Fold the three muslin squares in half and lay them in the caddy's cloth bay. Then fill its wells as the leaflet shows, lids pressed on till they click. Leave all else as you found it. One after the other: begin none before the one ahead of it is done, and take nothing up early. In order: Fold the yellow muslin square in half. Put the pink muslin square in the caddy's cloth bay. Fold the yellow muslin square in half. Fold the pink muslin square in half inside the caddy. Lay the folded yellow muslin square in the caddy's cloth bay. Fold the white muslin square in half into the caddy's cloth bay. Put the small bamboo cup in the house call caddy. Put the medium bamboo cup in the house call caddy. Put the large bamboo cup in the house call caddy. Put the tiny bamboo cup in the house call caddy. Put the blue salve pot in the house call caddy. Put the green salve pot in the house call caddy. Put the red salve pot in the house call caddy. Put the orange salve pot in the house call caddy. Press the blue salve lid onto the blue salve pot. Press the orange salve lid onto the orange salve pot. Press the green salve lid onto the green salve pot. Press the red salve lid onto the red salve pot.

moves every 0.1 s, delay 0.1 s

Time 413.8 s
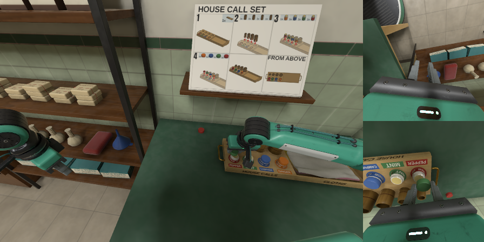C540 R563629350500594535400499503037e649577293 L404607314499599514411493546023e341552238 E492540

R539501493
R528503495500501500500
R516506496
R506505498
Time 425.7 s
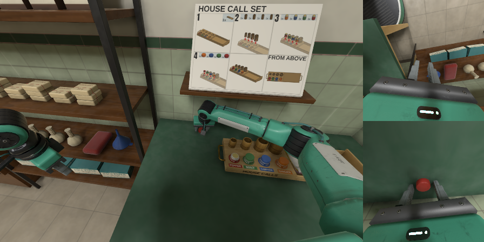C540 R532648404500594534400500499043e606590328 L404607313499599514411493546023e341552238 E492540

R501499499500500501463
hold
hold
hold
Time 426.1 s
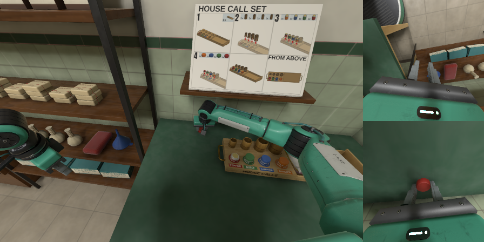C540 R532648404499594534400499499036e606590328 L404607313499599514411493546023e341552238 E492540

R501496495
R501493487
R504490472
R506489458
R508488450e526495486
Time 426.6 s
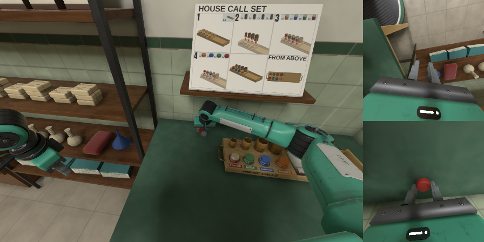C540 R532645398499594535400499499036e610589326 L404607313499599514411493546023e341552237 E492540

R509487450e525493486
R514485454
R519484458499501500500
R521482460500502500500
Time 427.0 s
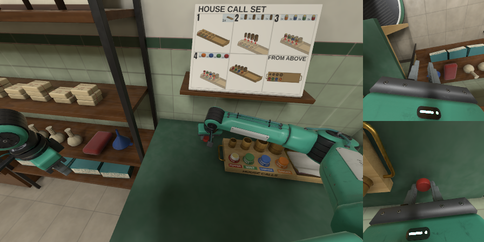C540 R536640379499594535400499499036e621587320 L404607314499599514411493546023e341552238 E492540

R521482460
R522482460499502499500
R522483462499502500500e524487480
R526488469
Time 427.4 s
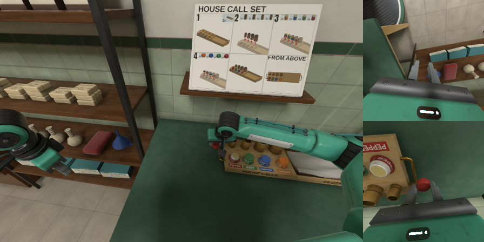C540 R545633363500594535400500501036e632584311 L404607314499599514411493546023e341552238 E492540

R531494478500501500500
R534497483
R533499484500502500500
R524502488
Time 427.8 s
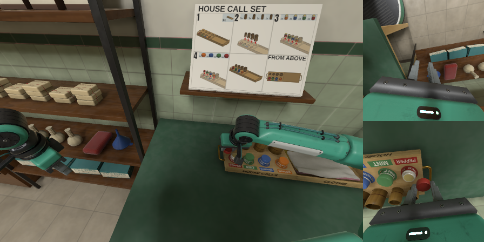C540 R557630352501594535400499503036e644579300 L404607314499599514411493546023e341552238 E492540

R515504493
R507504497499500499500
hold
hold
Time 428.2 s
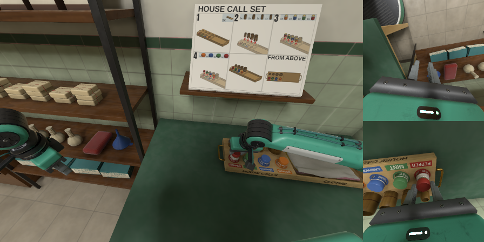C540 R564631349501594535400500504036e649577293 L404607314499599514411493546023e341552238 E492540

hold
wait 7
R500500499
R499502499
R499503499
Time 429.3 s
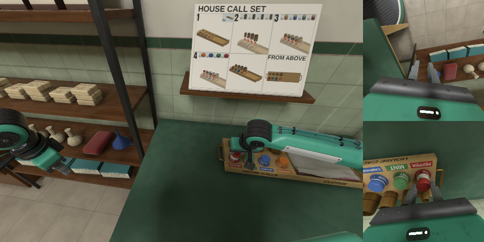C540 R564631349502594534400500504036e649577293 L404607314499599514411493546023e341552238 E492540

R500503499
R500503499
R500503499
R500503499
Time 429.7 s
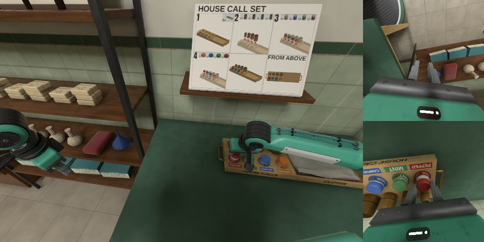C540 R564633349502594534400500504036e648577293 L404607314499599514411493546023e341552238 E492540

R501503499
R501502499
hold
hold
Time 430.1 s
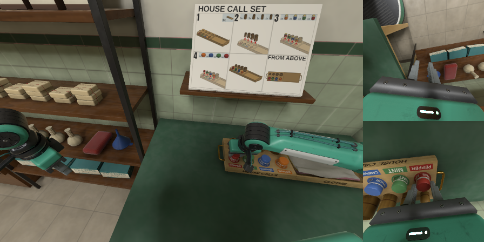C540 R564634349502594534400500504036e648578293 L404607314499599514411493546023e341552238 E492540

R500501499
R500503499
R500505499
R500507499
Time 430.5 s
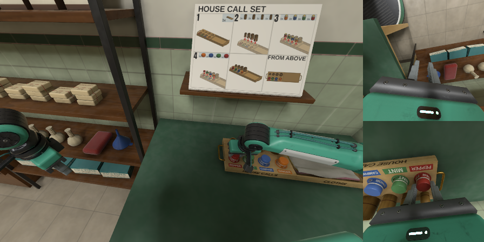C540 R564635349502594535400500504036e648578293 L404607314499599514411493546023e341552238 E492540

R500509499
R500511499
R501513499
R501515499
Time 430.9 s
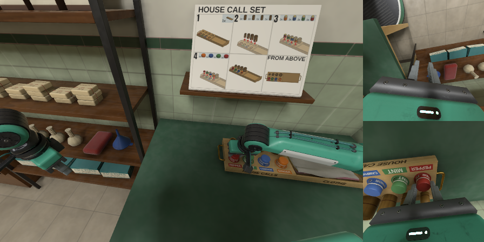C540 R564635350502593536400500505036e648578294 L404607314499599514411493546023e341552239 E492540

hold
hold
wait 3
R501511500
R501507500
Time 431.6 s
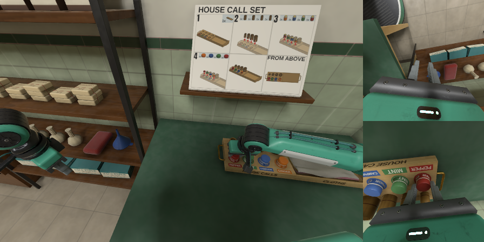C540 R564635350502593536400500504036e649579294 L404607314499599514411493546023e341552239 E492540

R501504499499500501500
R500500499
R500496499
R500493499
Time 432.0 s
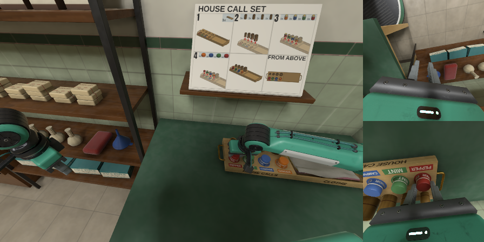C540 R564635349501594535400500505036e649578293 L404607314499599514411493546023e341552238 E492540

hold
hold
hold
hold
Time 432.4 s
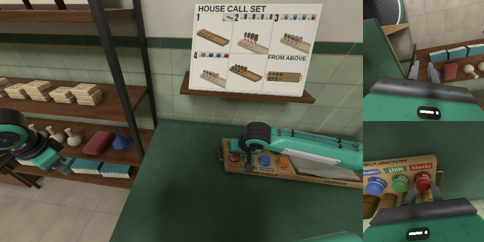C540 R564633349501594535400500504036e649578293 L404607314499599514411493546023e341552238 E492540

hold
R500500499
R500501499
R500502499
R500502499
hold
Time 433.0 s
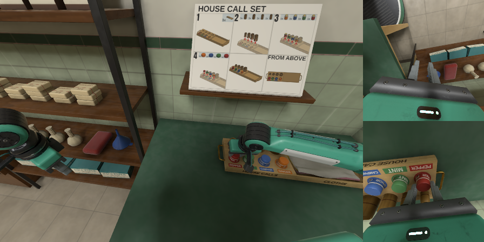C540 R564634349501594535400500504036e648578293 L404607314499599514411493546023e341552238 E492540

R500500499
hold
hold
R501499499500500500511
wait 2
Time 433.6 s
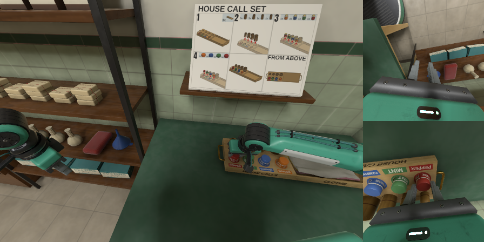C540 R564634349501594535400500504047e648578293 L404607314499599514411493546023e341552238 E492540

hold
R500499499
R500494497
R500488495e500493501
R500482494
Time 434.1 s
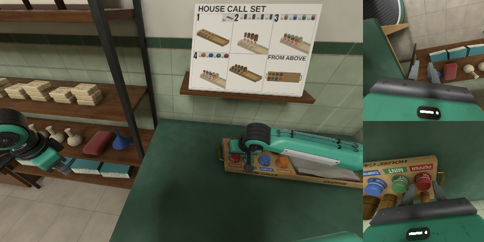C540 R564634349501594535400500504047e649578292 L404607314499599514411493546023e341552238 E492540

R500480493
R500487494
hold
hold
